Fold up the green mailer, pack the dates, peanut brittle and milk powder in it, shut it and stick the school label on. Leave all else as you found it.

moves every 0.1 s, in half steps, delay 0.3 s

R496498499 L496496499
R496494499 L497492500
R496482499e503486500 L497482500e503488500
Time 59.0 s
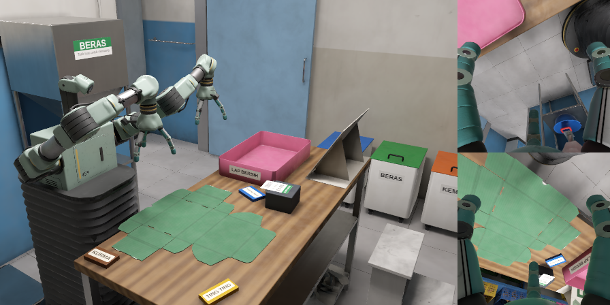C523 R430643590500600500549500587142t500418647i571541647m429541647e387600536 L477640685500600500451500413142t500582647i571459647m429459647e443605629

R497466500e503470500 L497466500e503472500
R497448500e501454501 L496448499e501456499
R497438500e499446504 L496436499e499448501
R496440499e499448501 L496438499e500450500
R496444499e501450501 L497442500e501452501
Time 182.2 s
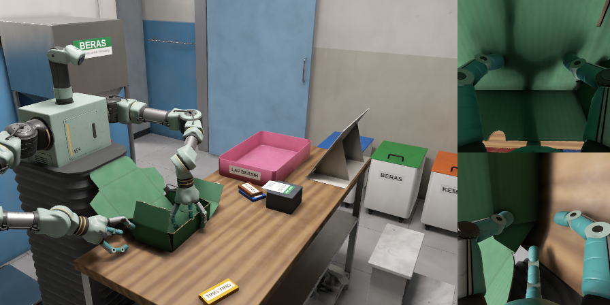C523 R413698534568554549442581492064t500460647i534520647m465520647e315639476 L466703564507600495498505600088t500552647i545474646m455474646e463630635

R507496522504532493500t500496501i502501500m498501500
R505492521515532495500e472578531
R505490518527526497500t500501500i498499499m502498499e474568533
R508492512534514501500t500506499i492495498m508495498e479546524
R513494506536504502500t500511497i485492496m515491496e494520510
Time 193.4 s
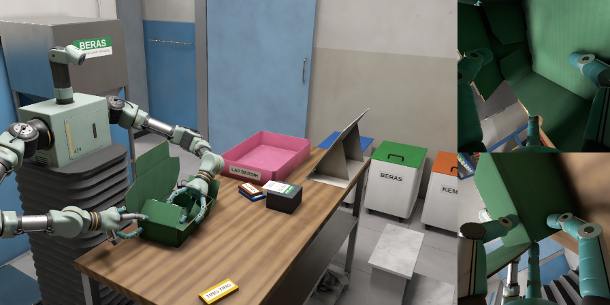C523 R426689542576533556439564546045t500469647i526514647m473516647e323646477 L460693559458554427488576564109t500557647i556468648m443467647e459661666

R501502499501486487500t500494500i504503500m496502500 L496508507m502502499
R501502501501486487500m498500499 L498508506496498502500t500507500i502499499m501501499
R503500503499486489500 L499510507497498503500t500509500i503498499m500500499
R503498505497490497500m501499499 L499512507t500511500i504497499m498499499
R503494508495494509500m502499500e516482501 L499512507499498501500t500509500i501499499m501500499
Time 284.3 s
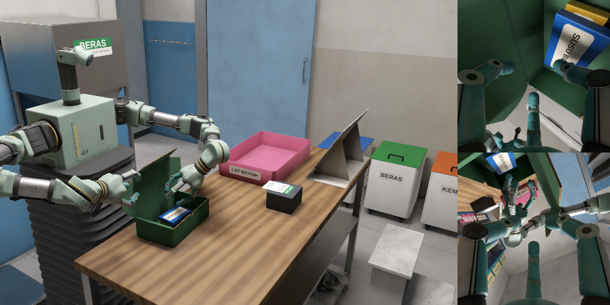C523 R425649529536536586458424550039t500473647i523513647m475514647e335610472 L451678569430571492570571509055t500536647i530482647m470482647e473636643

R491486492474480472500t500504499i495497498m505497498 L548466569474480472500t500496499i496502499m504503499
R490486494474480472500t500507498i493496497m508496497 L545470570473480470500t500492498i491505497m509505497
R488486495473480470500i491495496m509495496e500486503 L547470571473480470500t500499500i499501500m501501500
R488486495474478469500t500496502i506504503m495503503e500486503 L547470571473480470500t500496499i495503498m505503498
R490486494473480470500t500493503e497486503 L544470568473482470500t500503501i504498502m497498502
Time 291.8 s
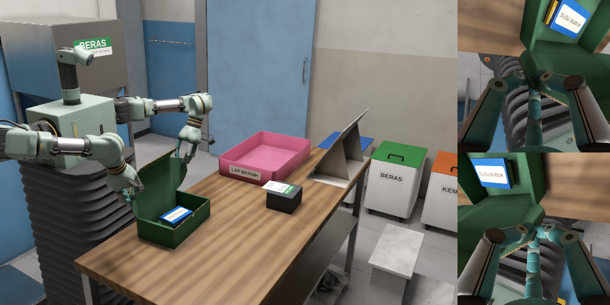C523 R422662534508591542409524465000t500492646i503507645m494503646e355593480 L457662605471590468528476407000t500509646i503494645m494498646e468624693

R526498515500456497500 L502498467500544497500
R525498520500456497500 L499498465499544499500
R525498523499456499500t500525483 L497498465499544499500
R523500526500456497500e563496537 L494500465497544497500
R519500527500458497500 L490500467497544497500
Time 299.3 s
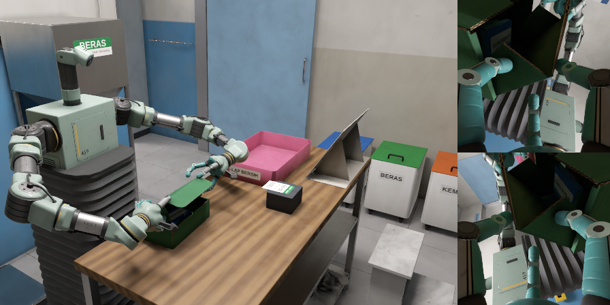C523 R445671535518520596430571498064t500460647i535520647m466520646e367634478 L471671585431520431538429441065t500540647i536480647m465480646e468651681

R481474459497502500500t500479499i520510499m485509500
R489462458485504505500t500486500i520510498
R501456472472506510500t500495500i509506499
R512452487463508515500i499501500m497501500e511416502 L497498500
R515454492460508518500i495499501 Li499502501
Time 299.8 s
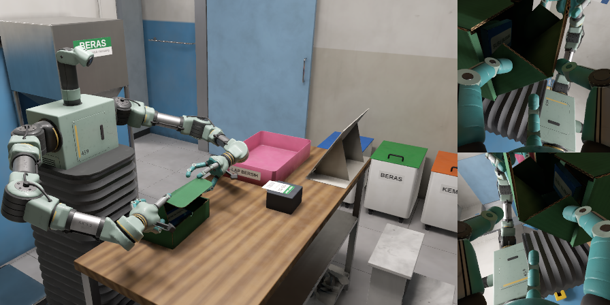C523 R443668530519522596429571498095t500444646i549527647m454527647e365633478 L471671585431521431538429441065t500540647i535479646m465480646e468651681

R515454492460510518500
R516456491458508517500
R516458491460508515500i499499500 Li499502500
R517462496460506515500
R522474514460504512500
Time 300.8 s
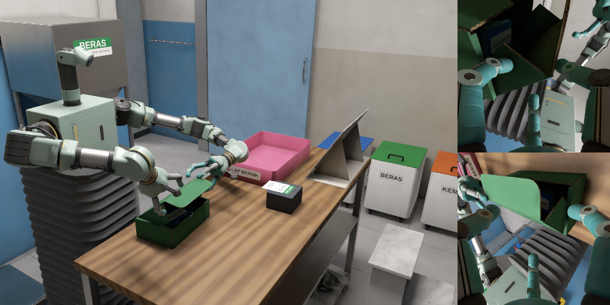C523 R451654528516576563415543469100t500442647i551529647m450529647e371598484 L471671585431521431538429441064t500540647i535480647m465480646e468651681

R530506554456494507500 Li499502499
R527512554456494507500
R524520554456496504500 Lt500497499
R522526554456498504500e563484588 L497496503t500501499i503499500m496498501
R517534550456500498500e556490582 L508486521t500511499i511494500m489494500
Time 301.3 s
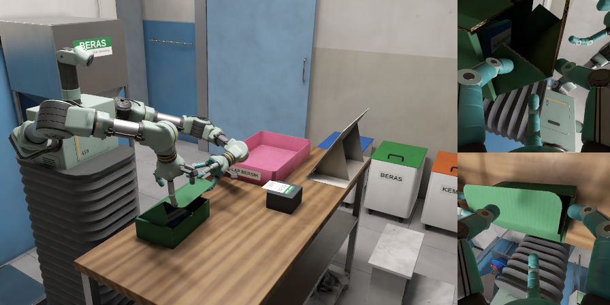C523 R459656539508593535415525453100t500442647i551529647m450529647e386584500 L472671585431520431538429441064t500540647i534480646m465480646e468651681

R511542542460500494500e548500569 L519474541501500499500t500519499i519489500m485492500
R504530525473500494500e531502546 L511466550512496492500t500519499i519489500m488493500
R501514511e517506520 L490464550526492486500t500508500i509494500
Ri499500500 L474462547534490480500i500499500
L470464543537490479500t500498501i497501500
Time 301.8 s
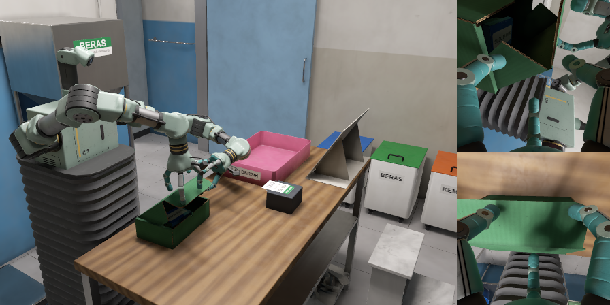C523 R464664549507600503416508447101t500442647i551529647m450529647e398579520 L474669590431521431538429440092t500555646i548473647m454474647e468650683

L470466543537490479500
Ri498500500 L470468543537490479500
L464474537534492477500
L455484527533494475500
L440498513529500470500
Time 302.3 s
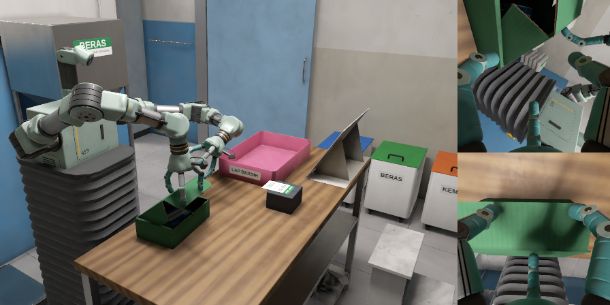C523 R464665549508600500416506447100t500442647i551529647m450529647e400579522 L470662601441549435534442426101t500559647i551471646m450471647e465637696

L428510503528504469500
L419516498526508467500
L417520493526508467500
L417522488525508466500e520472456
L418526475524506467500e532474434
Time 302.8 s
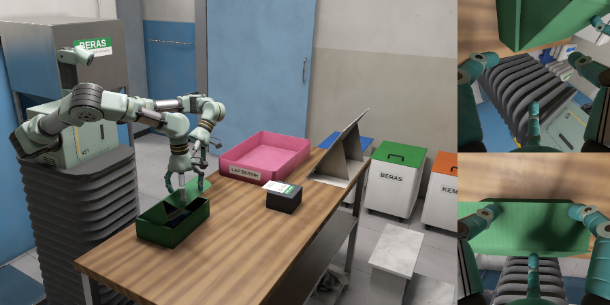C523 R464665550508600500416506447100t500442647i551529647m450529647e400579522 L460661606455572447526454415101t500558647i551471646m450471647e463628703

L418534454521504470500e541480406
R496498499 L418540435517502472500e545488371
L418544424515502474500e542490342
L419544420515500474500
L423550424514500475500
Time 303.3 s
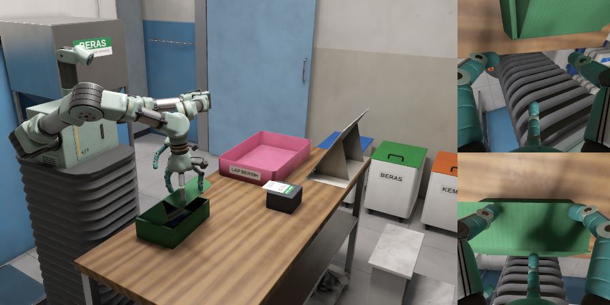C523 R464665550508600500416506447100t500442647i550529647m450529647e400578522 L441669600475591466510467406101t500558647i551471646m450471647e468622692

L432560429516500476500
L451578440520500478500
L472588451523498480500
L499576462518498486500
Ri500501500 L520550472
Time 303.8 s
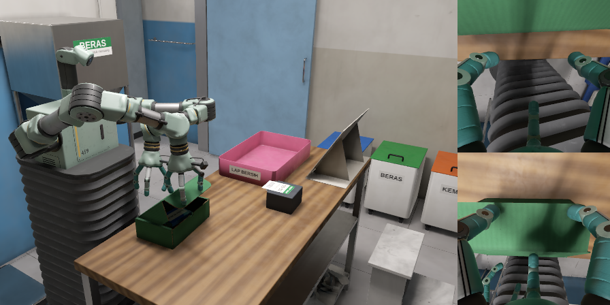C523 R464665549508600500416506447100t500442647i550529647m449529647e400579522 L425682584493597478504478403101t500558647i551471646m450471647e475621653

L522522485503500497500
hold
hold
hold
hold
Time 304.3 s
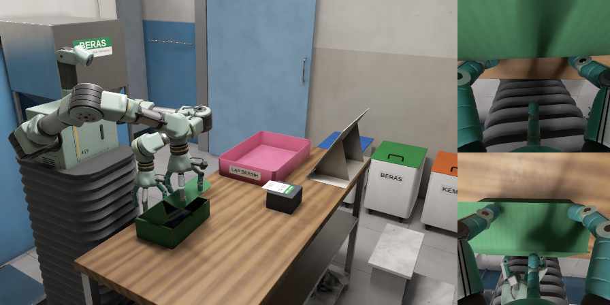C523 R464665549508600500416506447100t500442647i550529647m449529647e400579522 L426695577501599488503488401101t500558647i550470646m450471647e472626635

Li501501500
hold
R497500500i500501500
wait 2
R497500500i501500500 Li501501500
R500506500505500507500
R503518497511500521500
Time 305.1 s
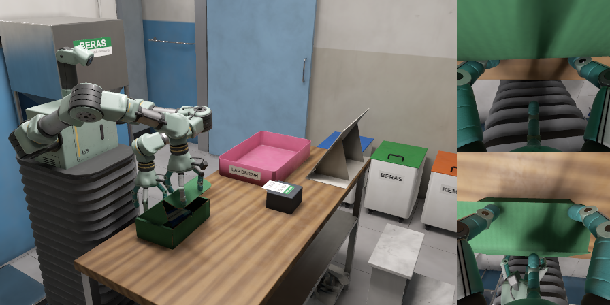C523 R464665549508600500416506447100t500442647i550529646m449529647e400579522 L426695577501599488503488401100t500559647i550471647m450471647e472626635

R501532499517500532500 Li501501500
R497540500519500536500
R485544508514500529500e533572500
R468544517i499501501e513550485
R457540521501500501500
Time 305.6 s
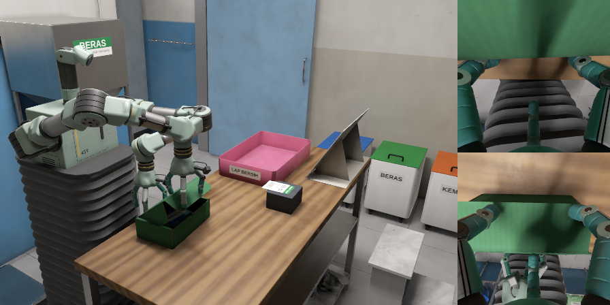C523 R464668549497600505415500447101t500442647i551529646m449529647e404584523 L426695577501599488503488401100t500559647i550471647m450471647e472626635

R459536519497500492500i497501501 Li502501500
R471534512495500488500
R490534505494500486500i497501500m501500500
R505532497492500485500t500504500i497499500m505498501
R516526491487500478500t500508500i493496500m511494501
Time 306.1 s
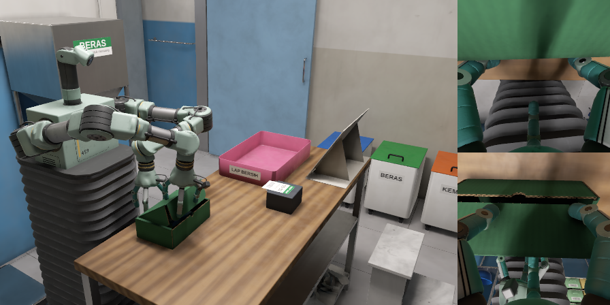C523 R459677552487599510416494447102t500441647i552529647m449529647e406592520 L426695577502599488503488401100t500559647i550471647m450471647e472625634

R516522491483500468500m512493501
R512518492479498460500t500507500i493497500m515491501
R505514497482498463500t500507500i493498500m519489502e490482499
R501510499t500507500i492498500m520488502
Rt500494500i507504500m498501502 Li501500500
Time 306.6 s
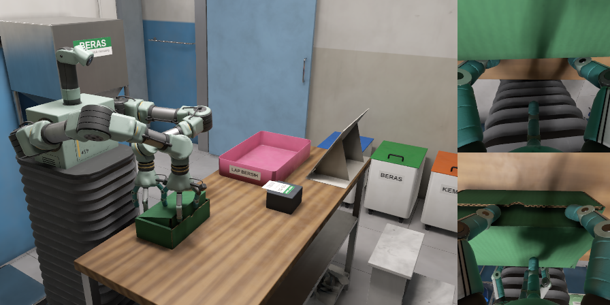C523 R460683551499600504415501448103t500444647i548526647m442534645e405592519 L426695577501599488503488401100t500559647i550471647m450471647e472626635

Li500499500
Rm495502501
Ri503502499m496501501 Li499499500
hold
R499508499497500495500
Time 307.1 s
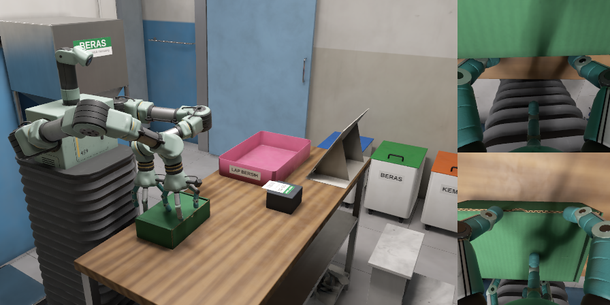C523 R461684551513599497416510447095t500445647i547527647m452529646e404589519 L426695577501599488503488401101t500559647i551472647m450471647e472626635

Rm496500502
hold
hold
R507488483503500500500t500509500i493496500m507495501 L498468506t500492500i493504500m507504500
R515464468506500502500t500512500i489494500m510494500 L499436513t500488500i490506500m510506500
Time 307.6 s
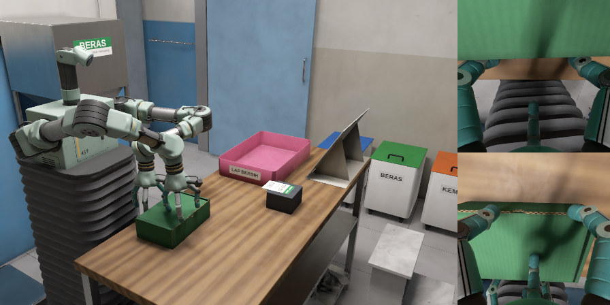C523 R461684551513599497416510447099t500443647i550529647m451529646e404589519 L426695577501599488503488401100t500558647i550471647m450471647e472626635

R519446458510502504500i489494500m509495500 L508412521504500498500i490506500m510506500
R509442465509506505500t500507500i490494500m510495499 L520410529510500498500t500494500i490506500m510506500
R496456475507518504500t500511500i490494500m511494500 L542414540520500496500t500492500i490506500m510506500
R482470484503528503500t500512500i490494500m511494500 L562418550527498494500t500489500i490506500m511506500
R477480487501534501500t500512500i490494500m510494500 L576422557532498494500t500488500i489506500m511506500
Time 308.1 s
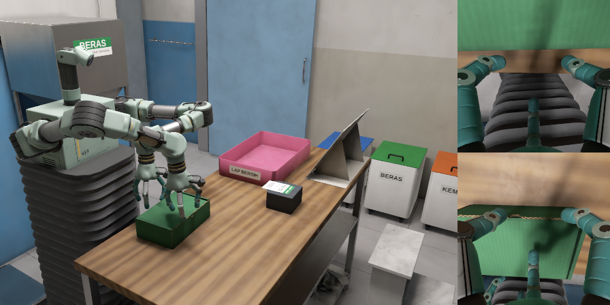C523 R464679546511599500416509447079t500453647i541524647m459524647e402588516 L427686579502599488503488401080t500548647i542476647m458476647e472619637

R472484489500536503500t500513500i489494500m511494500 L581428556534500492500t500487500i490506500m511506500
R474484490500536503500t500513500i490494500m511494500 L590454540532510491500t500492500i495503500m505503500
R471486490500536503500t500513500i489494500m511494500 L602484524531522490500t500494500i496503500m504502500
R472486489501536501500t500513500i489494500m511493500 L610506512531530490500t500497499i495503499m504503499
R472486489503536503500t500506500i490494500m507496500 L612512509529534488500t500492497i489507496m511507496
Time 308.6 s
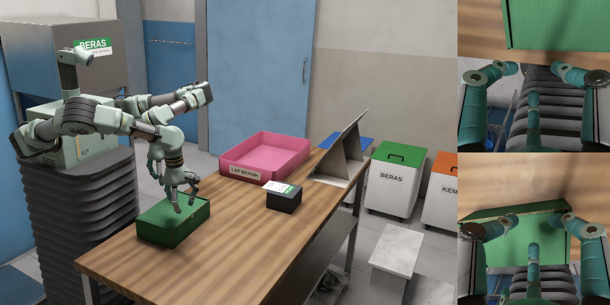C523 R461672542509600502407509465045t500470647i526515647m474515647e397585513 L441669590506600508504507400047t500532647i526484647m474485647e471600646

R472486489502536504500t500505499i495497499m506497499 L612514506529536488500t500499500i499500500m501500500
R471484490502536504500t500504498i497498498m504498498 L611514508529536488500i503498501m497498501
R472484489500536503500t500509496i492495495m510494495 L611514508530534487500
R472484489500536503500t500502499i497498499m503498499e485500481 L611514508530534487500
R472486489500536503500t500504498i492496496m507496496e485502481 L611514508529534488500
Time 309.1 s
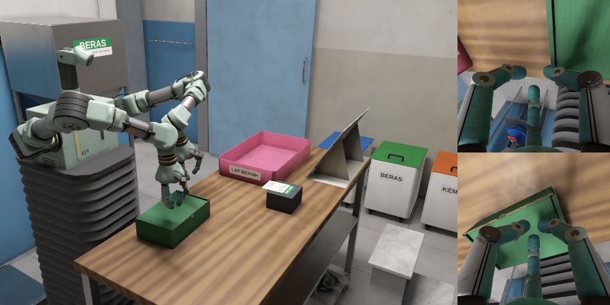C523 R455670540507600501400507493013t500486647i512507647m487508647e393581511 L466668594517595528484531406026t500523645i517490645m482490645e468592644

R474484490501536501500t500508496i488493493m512493493 L611514508529536488500
R472486489501536501500 L611514508529536488500
R473484492500536503500t500495503i505503503m495503503 L611514511528536487500e502534464
R471484490500536503500t500495503i504503503m495503503 L611514511528534487500e507546471
R473484492500536503500 L608516511529534488500e511558478
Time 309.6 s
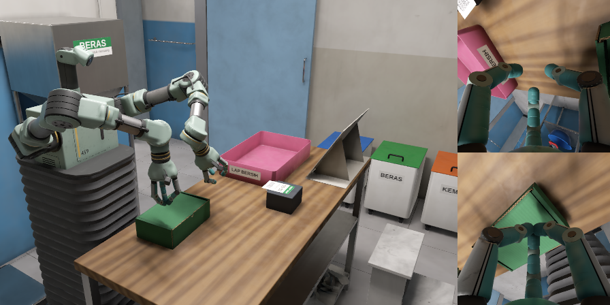C523 R449667537505600500403505522000t500492644i506503644m494503644e389579507 L492672596533584543465553423036t500526647i522487647m478487646e466591635

R474484490502536504500 L610516509529534488500e511562478
R474486490502536504500e485502484 L604516510528534490500e510558480
R472486489503536503500e483510477 L570512506518524492500e505542486
R472486489501536501500e483510477 L531504504
R470484489500536503500 L503500500
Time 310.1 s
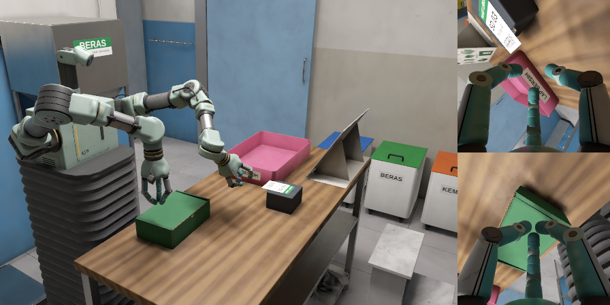C523 R443664534503600499413503548008t500488647i510506646m490506646e384575506 L519675599552570549453571448036t500526647i522487647m478487647e467600629

R473484492500532503500
R480488495500522503500
hold
hold
L499498501
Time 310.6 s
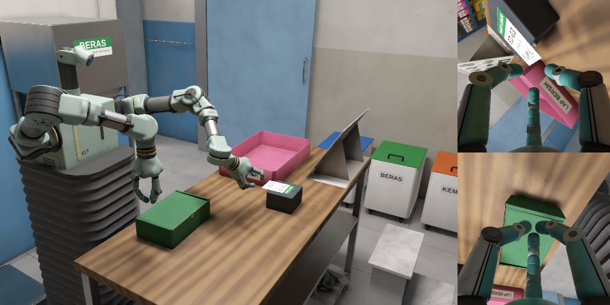C523 R438661532501600500428501569008t500488647i510506646m490506647e379575502 L528676599559564549451577459036t500526647i522487647m478487647e468604628

hold
hold
hold
hold
L497496503
R499496501
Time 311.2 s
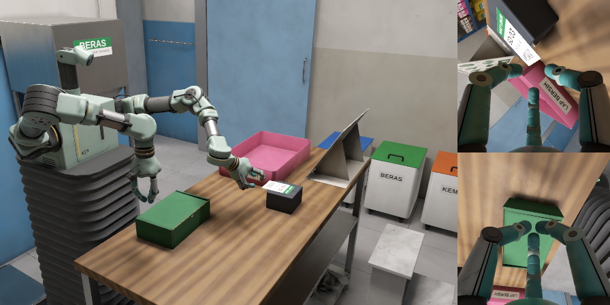C523 R437660531500600500433500574008t500488647i510506646m490506647e378574501 L528676599559564549451577459036t500526647i522487647m478487647e468604628

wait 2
R497498503 L506518505
L513538509
L518554513
L522552514500498500500
L527534521
L533514529
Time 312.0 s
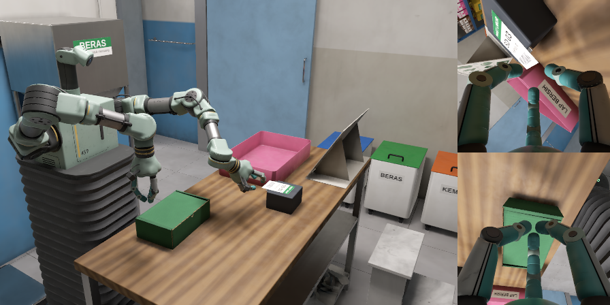C523 R436660531500600500433500574008t500488647i510506646m490506647e378574501 L530681600559564549451577459036t500526647i522487647m478487647e468606628

L537500536
L537496536
L526496525
hold
hold
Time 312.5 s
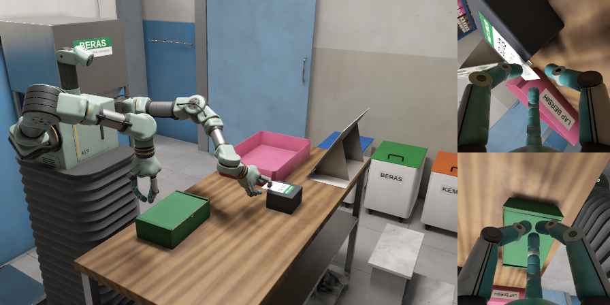C523 R437660531500600500433500574008t500488647i510506646m490506647e378574501 L537687606559564549451577459036t500526647i522487647m478487647e470614629

Lt500496500i497502500m503502500
Lt500495500i496503500m504502500
L496498502t500495500i496503500m504502500
Lt500495500i496503500m504502500
Lt500495500i496502500m504503500
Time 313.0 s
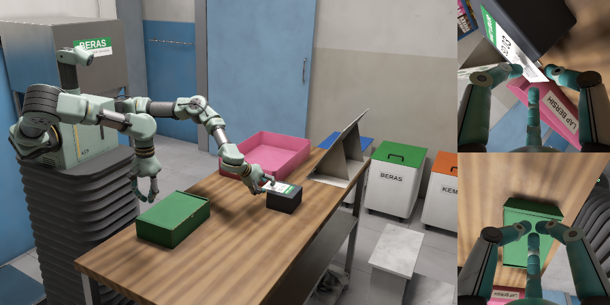C523 R437660531500600500433500574008t500488647i510506646m490506647e378574501 L540687608559564549451577459032t500524647i521488647m479488647e470614631

Lt500495500i495502500m504503500
Lt500495500i495502500m504503500
Lt500495500i495503500m505502500
Lt500495500i495503500m505502500
Lt500495500i495503500m505503500
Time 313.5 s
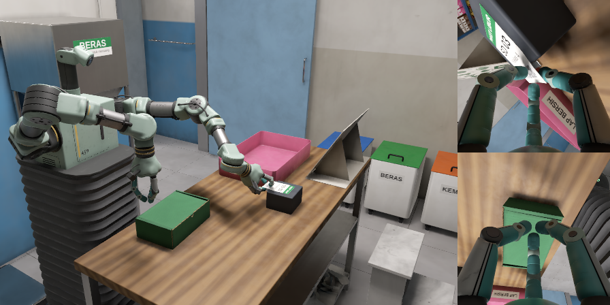C523 R437660532500600500433500574008t500488647i510506646m490506647e378574501 L540687608559564549451577459018t500516647i515491647m485491647e470614631

Lt500495500i495503500m505503500
Lt500500499i495504500m505503500
Lt500501499i495504499m505503499
Lt500496498i497503497m503502498
Lt500492498i493505495m506504496
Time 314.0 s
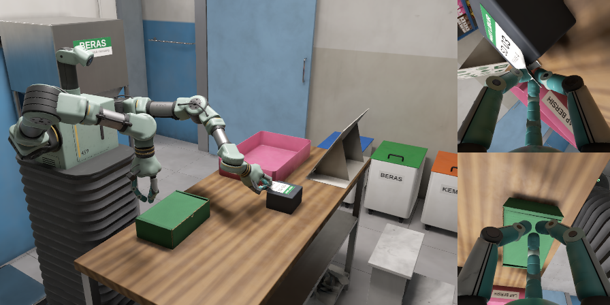C523 R437660531500600500433500574008t500488647i510506646m490506647e378574501 L540687608559564549451577459004t500510647i508494648m491495647e470614631

Lt500489496i490507493m509506494
Lm509506494
Li490509493
L497498500
L497500500i491508494
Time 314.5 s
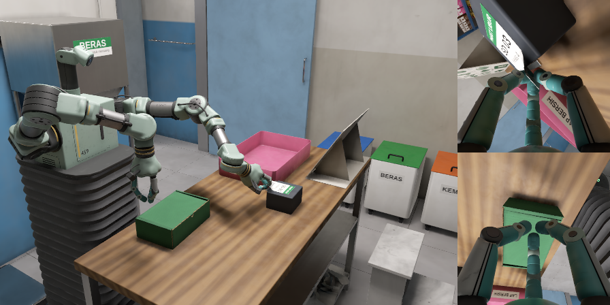C523 R437660531500600500433500574008t500488647i510506646m490506647e378574501 L540687608559564549451577459000t500508647i506494647m494496646e470614631

hold
hold
L496500499
L496502499
hold
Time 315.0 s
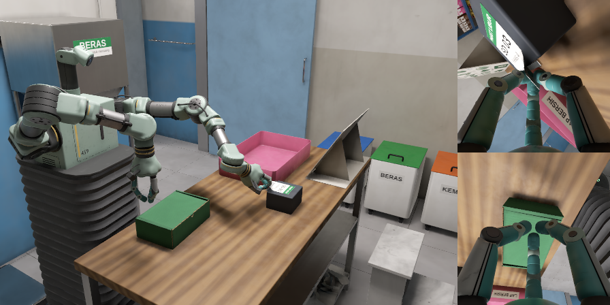C523 R437660532500600500433500574008t500488647i510506646m490506647e378574501 L540687608559564549451577459000t500508647i506494647m494496646e470614631

L496502499
hold
hold
L492486500
L489468503
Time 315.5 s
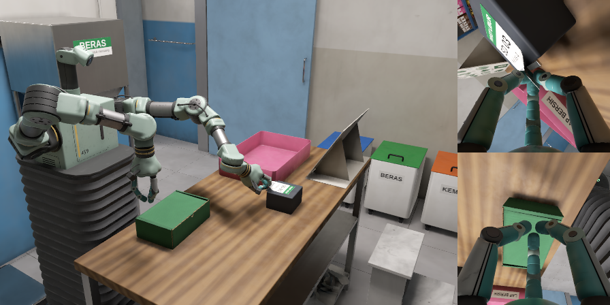C523 R437660532500600500433500574008t500488647i510506646m490506647e379574501 L540687608559564549451577459000t500507647i506494647m494495646e470615631

L489442503
L492420500
L494416498494496500500
L491424492487490499500
L485446490477482498500
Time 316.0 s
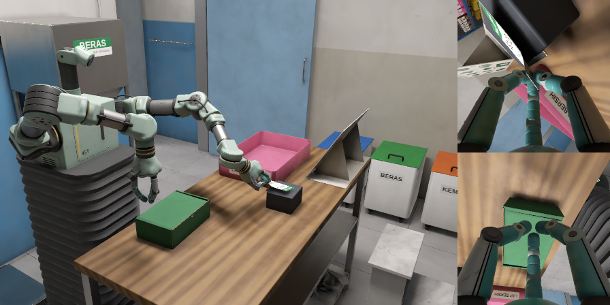C523 R437660531500600500433500574008t500488647i510506646m490506647e378574501 L539681608559564549451577459000t500507647i506495647m494496646e470611632

L477464487472476499500
L472476486467472500500
L468480485466472499500
L468480485466472499500
L469480486466472499500
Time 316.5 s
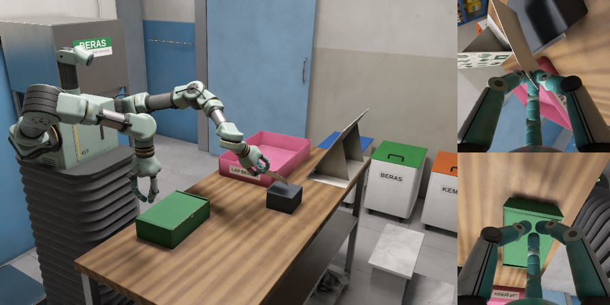C523 R437660531500600500433500574008t500488647i510506646m490506647e378574501 L536668605554571546457570443000t500507647i506495647m494496646e469601635

L469480486466472499500
L469480486466472499500e506504527
L471482485466472499500
L469482486469470502500
L469484486471468506500
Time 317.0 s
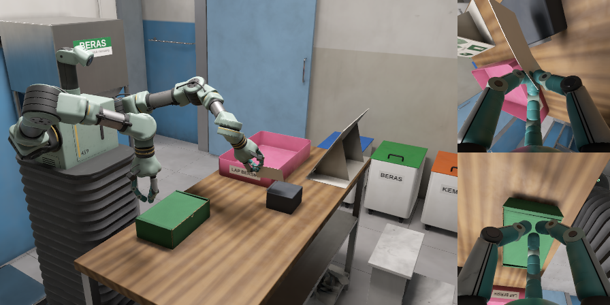C523 R437660532500600500433500574008t500488647i510506646m490506647e378574501 L529665602545582536473551419000t500507647i506495647m494496646e469598640

L469482486472466507500
L471482485472466507500
L469482483473466506500
L469484486473466506500
L469484486472466507500
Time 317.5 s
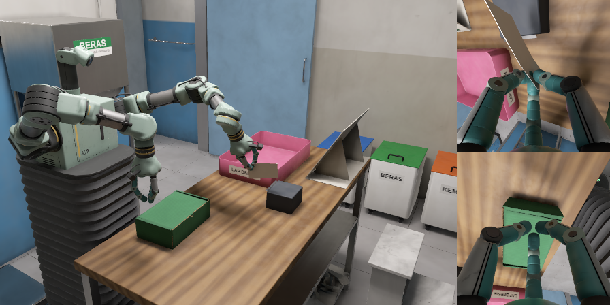C523 R437660532500600500433500574008t500488647i510506646m490506647e378574501 L522661598535590525494529405000t500507647i506495647m494496646e470598645

L469484486472466507500
L471484488475468507500
L478488491483478504500
hold
L496496499497498500500
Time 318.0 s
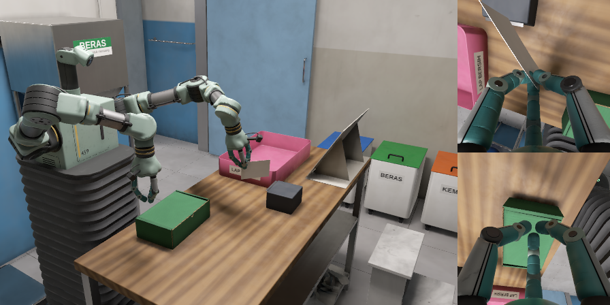C523 R437660532500600500433500574008t500488647i510506646m490506647e378574501 L516659594526595515517511402000t500507647i506495647m494496646e471598650

hold
hold
hold
hold
L487494496493488505500
L477490490487474512500
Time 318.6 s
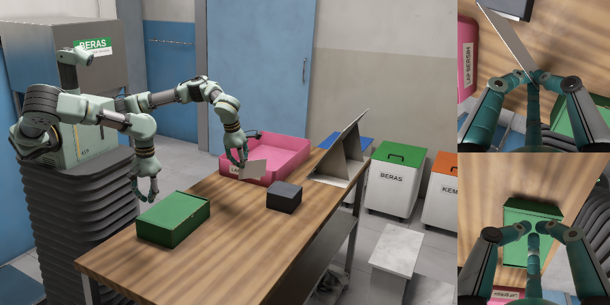C523 R437660532500600500433500574008t500488647i510506646m490506647e378574501 L514658593523597510526503403000t500507647i506495647m494496646e471598652

L471486485481464515500
L469486483481462515500
L469486483481464515500
L468488485481464515500
L469486486481462515500
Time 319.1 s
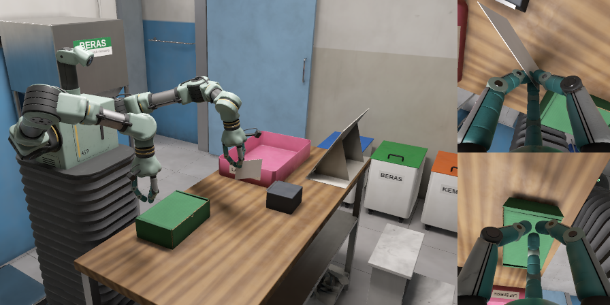C523 R437660532500600500433500574008t500488647i510506646m490506647e378574501 L510656591515599504540498409000t500507647i506495647m494496646e471599652

L469486486481462515500
L468486485481462518500
L468488485481464518500
L468490485484464521500
L471492485489464522500
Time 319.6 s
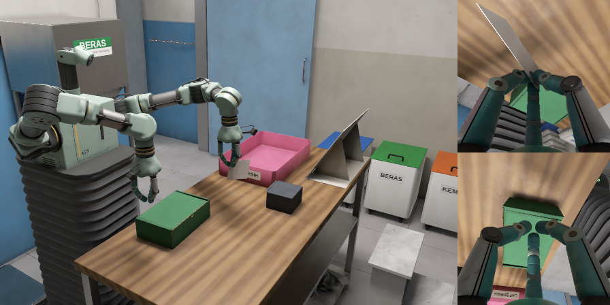C523 R437660532500600500433500574008t500488647i510506646m490506647e378574501 L504654587504600492566492425000t500507647i506495647m494496646e472602655

L469494483490464523500
L469494483490464523500
L468494485489464525500
L468496485490464526500
L469494486490464526500
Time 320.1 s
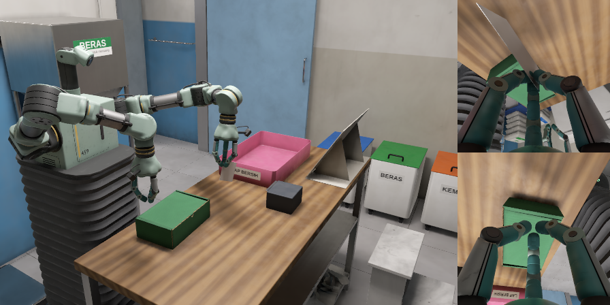C523 R437660532500600500433500574008t500488647i510506646m490506647e378574501 L497652582491598481585498448000t500507647i506495647m494496646e473606657

L469496486492464525500
L469496486492466525500
L468498485493466526500
L469502483493468529500
L469506483496468531500
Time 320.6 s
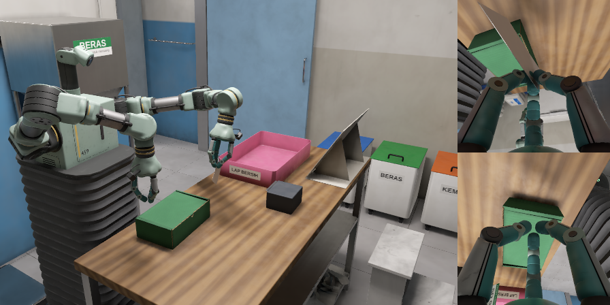C523 R437660532500600500433500574008t500488647i510506646m490506647e378574501 L490651579479593470596513474000t500507647i506495647m494496646e474611659

L469510483498470533500
R497498503501502499500 L469510483499470531500
R498498514501510499500 L469510483499470531500
R496500529503518497500 L468510485498468533500
R497502540503522497500 L468510485498468533500
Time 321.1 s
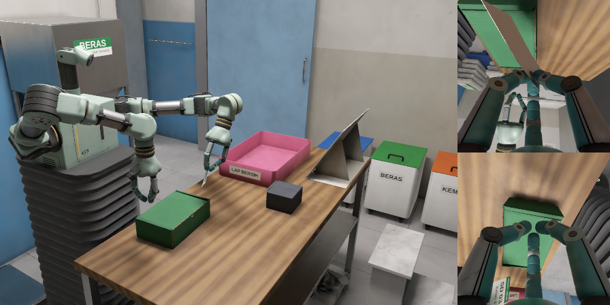C523 R437660532500600500433500574008t500488647i510506646m490506647e378574501 L483653575467586460594535497000t500507647i506495647m494496646e475619661

R495502544503524497500 L469512486498470533500
R498502544503524497500 L469514483500472533500
R497502543503524497500 L472516483503474535500
R497502543503524497500 L472518480505476537500
R495502541503524497500 L472520480505478539500
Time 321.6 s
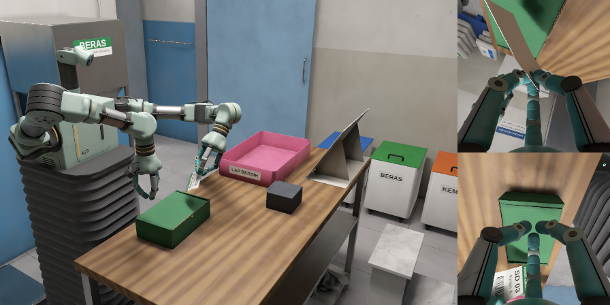C523 R437661539502600501444500583008t500488647i510506646m490506647e380574503 L477655571458575450580557518000t500507647i506495647m494496646e475628663

R495502541503524497500 L471522482505478539500e492554491
R495502541503524497500 L469524483506478538500e491554492
R497500543503524497500 L468524485506476538500e490554496
R497500543504524496500 L468524485505476537500e489554498
R497502543505524497500 L465526485505478537500
